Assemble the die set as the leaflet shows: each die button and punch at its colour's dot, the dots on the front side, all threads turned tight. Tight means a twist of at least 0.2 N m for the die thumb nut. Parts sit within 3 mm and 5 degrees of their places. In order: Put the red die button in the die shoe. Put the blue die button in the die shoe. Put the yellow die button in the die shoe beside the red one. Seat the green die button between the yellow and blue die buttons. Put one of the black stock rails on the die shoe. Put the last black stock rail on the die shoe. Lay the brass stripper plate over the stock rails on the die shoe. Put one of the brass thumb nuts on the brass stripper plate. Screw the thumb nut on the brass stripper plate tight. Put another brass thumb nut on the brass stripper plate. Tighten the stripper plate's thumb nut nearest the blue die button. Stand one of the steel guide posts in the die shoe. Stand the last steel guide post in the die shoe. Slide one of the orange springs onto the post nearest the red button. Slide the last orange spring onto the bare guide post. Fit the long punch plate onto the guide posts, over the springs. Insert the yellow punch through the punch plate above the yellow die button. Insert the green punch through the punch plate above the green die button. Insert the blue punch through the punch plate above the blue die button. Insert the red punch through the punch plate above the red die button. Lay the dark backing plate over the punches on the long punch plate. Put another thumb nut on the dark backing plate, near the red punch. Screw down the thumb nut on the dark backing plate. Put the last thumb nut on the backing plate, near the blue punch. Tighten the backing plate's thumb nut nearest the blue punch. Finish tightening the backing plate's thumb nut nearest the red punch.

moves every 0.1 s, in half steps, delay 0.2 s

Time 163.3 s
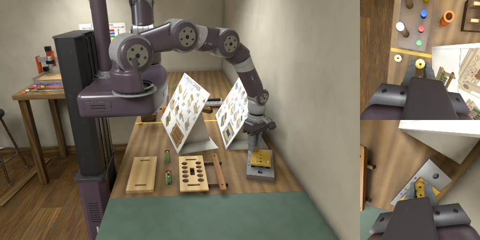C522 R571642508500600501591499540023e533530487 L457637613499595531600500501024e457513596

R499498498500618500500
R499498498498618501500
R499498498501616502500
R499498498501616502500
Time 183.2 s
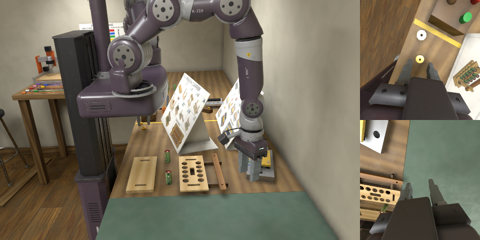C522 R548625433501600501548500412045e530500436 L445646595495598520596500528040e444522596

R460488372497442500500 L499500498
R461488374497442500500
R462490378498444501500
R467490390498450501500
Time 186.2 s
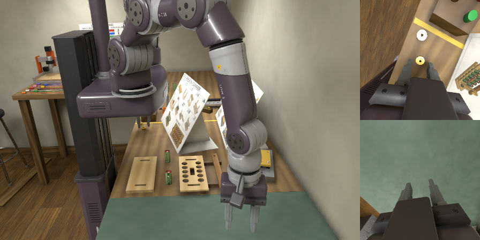C522 R530620377500600500599500485045e511500399 L445649595495598520596500528040e443526597

L498510504
L500510503
L500508503
L498506501
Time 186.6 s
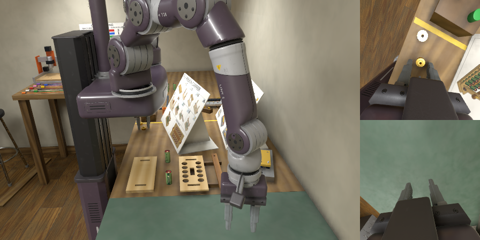C522 R530620377500600500599500485045e511500399 L445652595495598520596500528040e443528597

L500504500
L500502500
L500502500
L498502501
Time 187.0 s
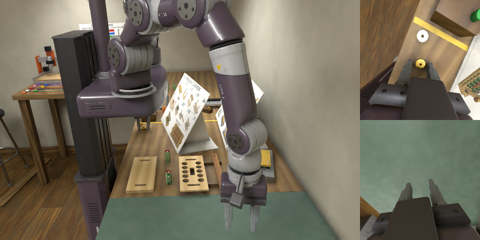C522 R530620377500600500599500485045e511500399 L445653596495598520596500528040e443529597

L498502501
L500502500
L500502500
L500504500
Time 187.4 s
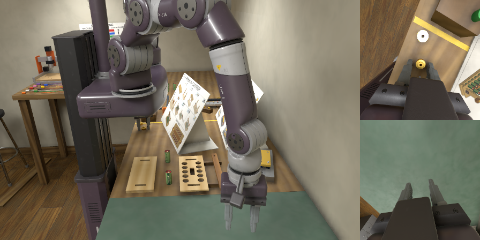C522 R530620377500600500599500485045e511500399 L444653596495598520596500528040e443529597

hold
L500504500
L500500500
hold
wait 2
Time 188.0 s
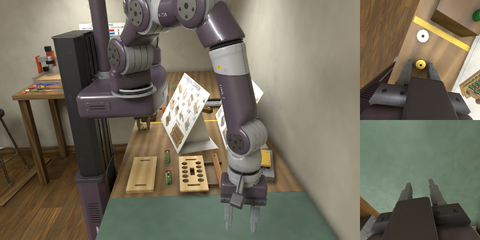C522 R530620377500600500599500485045e511500399 L445654596494598520596500528040e443530597

hold
hold
L501498502
L503498503500500500473
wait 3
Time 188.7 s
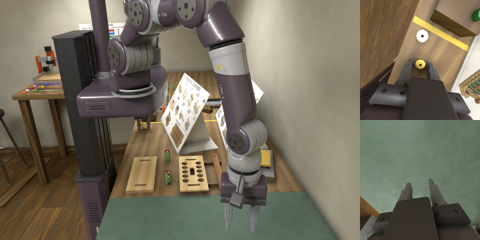C522 R530620377500600500599500485045e511500399 L445653596494598520596500528023e444530597

hold
L500492500
L500486500498500501500
L501476504494500499500
L503470510487502497500
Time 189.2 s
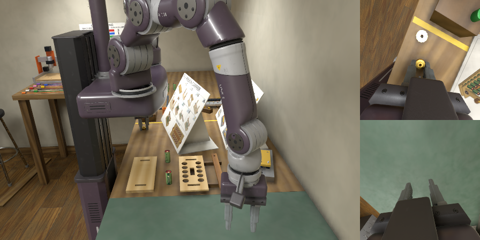C522 R530620377500600500599500485045e511500399 L445652596494598520596500528023e444528597

L506464516481502495500
L508460519476502493500
L507464518478502492500
L506474513483502496500
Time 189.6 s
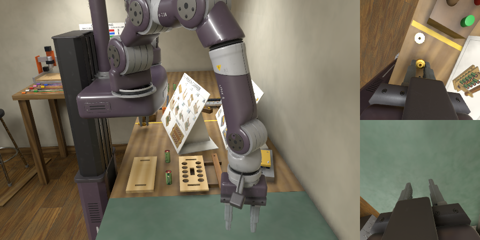C522 R530620377500600500599500485045e511500399 L446646598496599510596501527023e446519600

L504486507490500498500
hold
hold
hold
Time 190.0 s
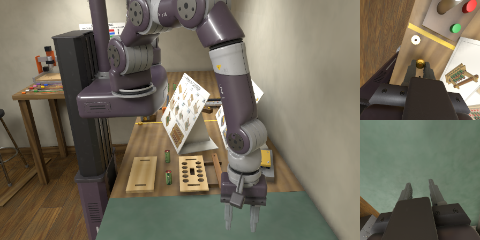C522 R530620377500600500599500485045e511500399 L447641600500600500596501526023e447515601

L499480508
L504456520
L513430531500502500500
L519410536
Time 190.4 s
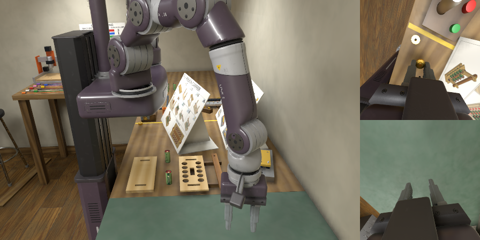C522 R530620377500600500599500485045e511500399 L447638602500600500596500526023e448510601

L526402538500504500500
L531406537
L529428528
L520454518
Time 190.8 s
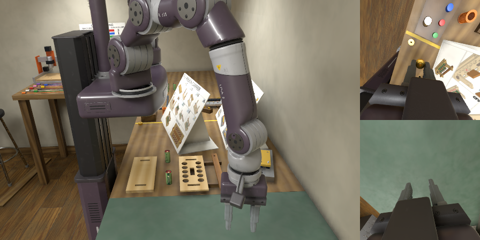C522 R530620377500600500599500485045e511500399 L452619609500600501597500524023e454491599

L516472510
L515474509
L514474507499502498500
L514474507
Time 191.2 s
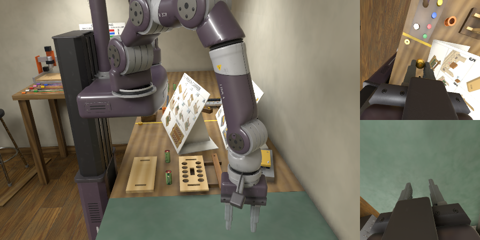C522 R530620377500600500599500485045e511500399 L456610612499600500597501524023e458485596

L515474509
L514476507
L519474505
L525470505
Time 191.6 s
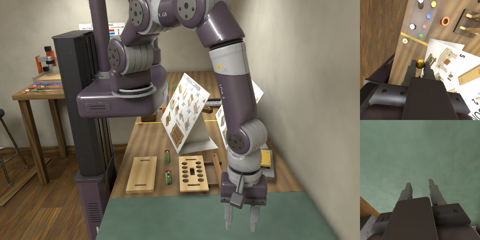C522 R530620377500600500599500485045e511500399 L460604614500600500597500523023e461480593

L525468505500502500500
L525468505
L527468504
L532464505
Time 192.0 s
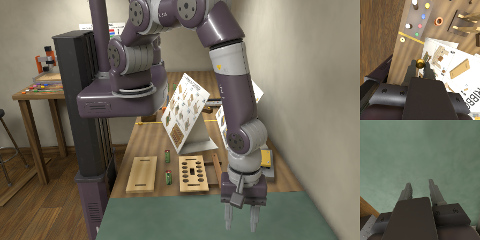C522 R530620377500600500599500485045e511500399 L465598615499600500597501523023e464476589

L555448504499502498500
L580434496
L598436484
L605450473499502498500
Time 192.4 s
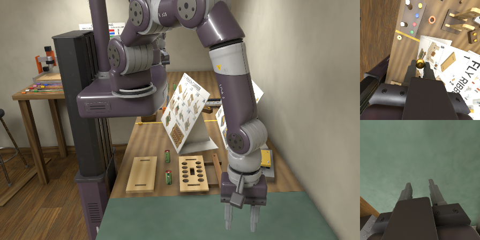C522 R530620377500600500599500485045e511500399 L472590615499600500598501522023e468471585

L606460462
L602468455
L599478441
L595486432
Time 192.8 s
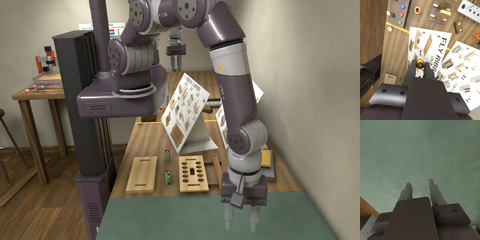C522 R530620377500600500599500485045e511500399 L497578608498600501598501521023e479464572

L590494423497498497500
L583498416
L576500406499496498500
L566500401499494498500
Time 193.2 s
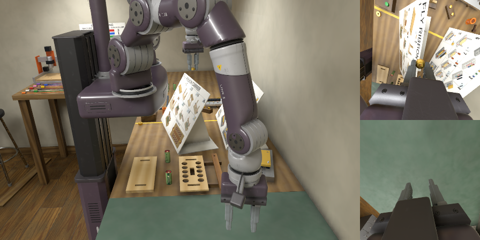C522 R530620377500600500599500485045e511500399 L515575596499600501598501522023e484464567

L558500395497494497500
L549500392497494497500
L542500390496492498500
L537500387496492498500
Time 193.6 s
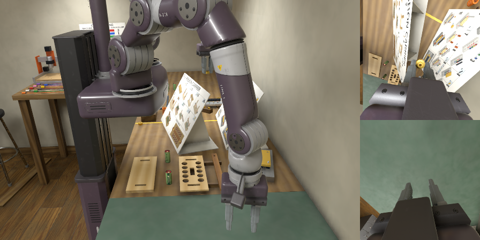C522 R531620377500600500599500485045e511499399 L531575572499600501597501525023e492464555

L532502385497490500500
L528504383497490500500
L524506382496488498500
L520508383497488497500
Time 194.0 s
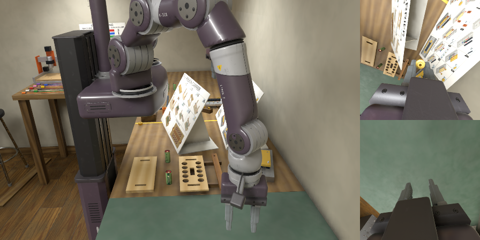C522 R530620377500600500599500485045e511500399 L539576548499600501595501532023e497465544

L518510384499490498500
L518512384496492498500
L521520387490494498500
L526532390482496494500
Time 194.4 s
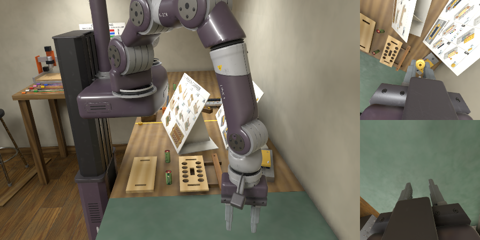C522 R530620377500600500599500485045e511499399 L544577523500600502592500539023e501469532

L531542405471498487500
L534550418463500484500
L532550432462500482500
L531546446463500484500
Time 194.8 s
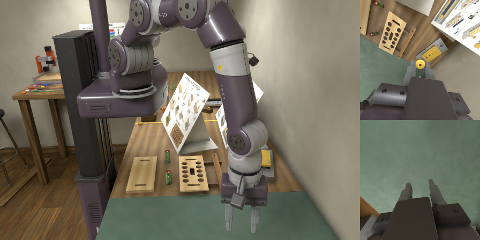C522 R531620377500600500599500485045e511499399 L550585500505599488591501541023e508476525

L527544452465500482500
L525548448465498482500
L528558433458498480500e522584492
L529566419451500478500
